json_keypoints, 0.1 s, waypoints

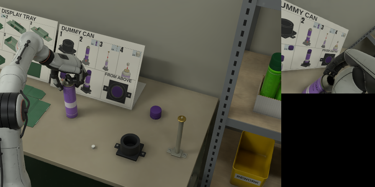R 689 95 188, -1 1 -100, 69 -73 -1, 46, tips 21 32 177, 34 100 178, 9 99 178, -14 57 94, -31 55 85. Camera -462 -491 1362, 70 17 -70, 26 -97 3
{"arm": {"points": [690.3, 93.9, 307.6, 666.6, 118.7, 188.0, 712.1, 70.6, 187.3], "thumb": [21.4, 32.0, 177.2], "index": [33.8, 100.0, 178.4], "middle": [8.6, 98.9, 178.1], "ring": [-13.9, 57.1, 93.8], "little": [-30.5, 55.5, 84.7]}}

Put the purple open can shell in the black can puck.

{"arm": {"points": [690.4, 93.9, 307.5, 672.1, 112.9, 187.8, 706.6, 76.4, 187.3], "thumb": [22.9, 48.1, 173.6], "index": [32.8, 94.0, 177.0], "middle": [8.6, 94.3, 176.1], "ring": [-13.9, 57.1, 90.4], "little": [-29.5, 56.0, 81.7]}}
